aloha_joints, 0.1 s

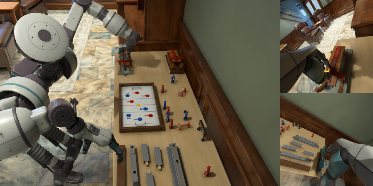R joints 55 108 -1 131 93 -67 42, 542 -400 367, 0 0 -100, 100 0 0, 119, tips 21 -14 152, 30 130 154, 6 130 155. L joints 36 118 -36 108 94 -87 155, 378 748 123, 0 0 -100, 85 -52 0, 15, tips 21 -39 153, 34 -77 154, 9 -73 154. Torso joints 360. Base. Camera 766 -932 1127, -12 77 -63, 99 16 2
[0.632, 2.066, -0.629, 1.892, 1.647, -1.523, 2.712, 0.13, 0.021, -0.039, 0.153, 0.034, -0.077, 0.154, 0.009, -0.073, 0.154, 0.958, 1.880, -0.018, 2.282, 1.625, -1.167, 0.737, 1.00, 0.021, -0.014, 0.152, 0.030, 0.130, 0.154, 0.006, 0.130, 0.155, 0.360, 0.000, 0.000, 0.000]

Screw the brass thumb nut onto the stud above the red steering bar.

[0.630, 2.062, -0.632, 1.893, 1.643, -1.519, 2.716, 0.01, 0.023, -0.052, 0.149, 0.032, -0.068, 0.152, 0.009, -0.069, 0.152, 0.959, 1.880, -0.019, 2.282, 1.625, -1.167, 0.737, 1.00, 0.021, -0.014, 0.152, 0.030, 0.130, 0.154, 0.006, 0.130, 0.155, 0.360, 0.000, 0.000, 0.000]
